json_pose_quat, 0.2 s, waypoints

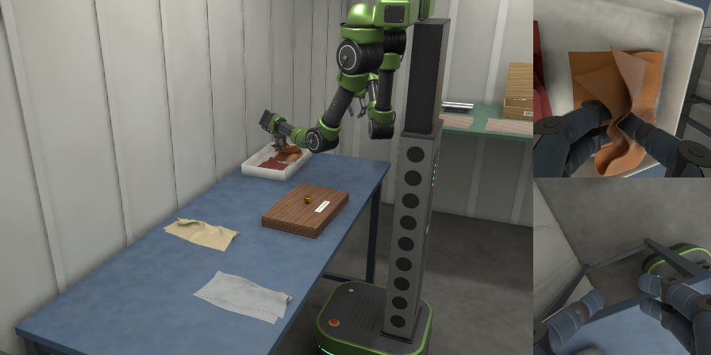R 278 -510 1043, -1 0 -100, -95 30 1, 30, tips 0 -24 146, 12 23 147, -12 23 147. L 539 -192 939, 1 -45 -89, 2 -89 45, 0, tips 0 5 142, 12 -6 145, -12 -6 145. Base. Camera -358 1879 1690, 40 -84 -38, -90 -43 -1
{"right": {"position": [0.278, -0.510, 1.043], "rotation": [0.004, 0.593, -0.805, -0.005], "gripper": 0.030, "thumb": [0.000, -0.024, 0.146], "index": [0.012, 0.023, 0.147], "middle": [-0.012, 0.023, 0.147]}, "left": {"position": [0.539, -0.192, 0.939], "rotation": [0.232, 0.973, 0.010, 0.001], "gripper": 0.000, "thumb": [0.000, 0.005, 0.142], "index": [0.012, -0.006, 0.145], "middle": [-0.012, -0.006, 0.145]}, "base": [0.000, 0.000, 0.000]}

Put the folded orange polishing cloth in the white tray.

{"left": {"position": [0.538, -0.182, 0.927], "rotation": [0.245, 0.969, 0.009, 0.003], "thumb": [0.000, -0.010, 0.135], "index": [0.012, 0.005, 0.140], "middle": [-0.012, 0.006, 0.139]}}
